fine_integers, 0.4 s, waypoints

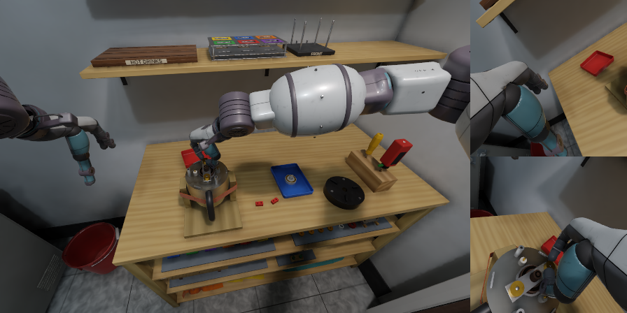R 666 6 189, 3 3 -100, 83 56 4, 6, tips 24 39 134, 27 76 135, 9 54 92. L 630 293 276, 0 0 -100, -100 0 0, 119, tips 22 14 152, 30 -130 154, 6 -130 154. Base. Head -10 42. Camera 203 -14 618, 73 -13 -67, -17 -99 0
66573,608,18926,14649,27604,588,590,2433,3886,13364,2669,7599,13526,895,5434,9230,63049,29260,27550,-22261,22155,-51,11900,2153,1359,15193,2990,-12962,15359,581,-13015,15447,0,0,0,-1734,7342

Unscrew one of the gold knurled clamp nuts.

66587,570,18857,14650,27607,591,0,2642,5797,12374,3019,5691,12468,895,5434,8831,63053,29230,27564,-22260,22155,-48,11900,2153,1358,15193,2990,-12961,15359,581,-13014,15447,4,9,4,-1761,7344
